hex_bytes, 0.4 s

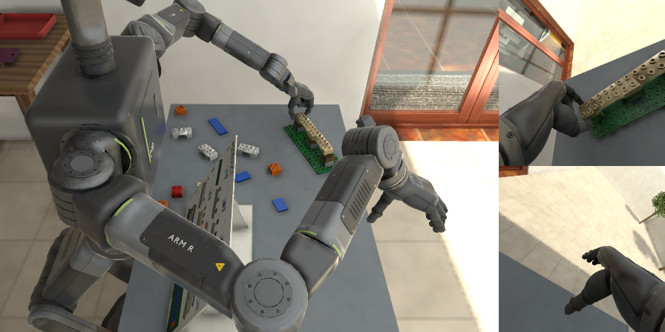R 302 641 534, 0 100 0, 100 0 2, 96, tips 15 -12 123, 21 106 124, 4 106 125, -13 107 122, -28 104 102. L 176 865 1178, -1 100 1, -93 -1 -38, 19, tips 14 -23 125, 15 -70 125, 7 -44 64, -10 -41 57, -21 -38 54. Base. Camera 1688, 0 69 73, 100 0 0

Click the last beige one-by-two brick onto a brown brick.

8008008008008008000008008008008008008008008008008008008008008008007FB8077A28008008009217FF8848007FF76D80180080385B80280784F7F37F4836800800800
